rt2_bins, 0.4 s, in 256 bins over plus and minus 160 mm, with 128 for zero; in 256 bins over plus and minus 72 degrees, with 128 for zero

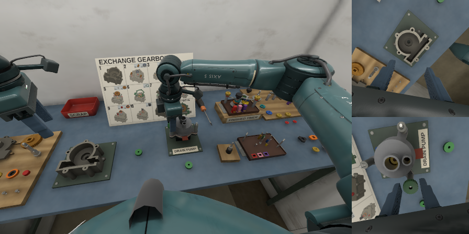R 450 -46 979, -1 1 -100, -100 -10 1, 35. L 399 288 1087, 1 0 -100, -91 -42 -1, 58. Base. Head -9 45. Camera 110 -12 1354, 70 -11 -70, -15 -99 0

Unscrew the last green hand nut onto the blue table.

0 128 128 129 129 127 219 255 128 128 128 128 128 128 121 128 128 128 128 128
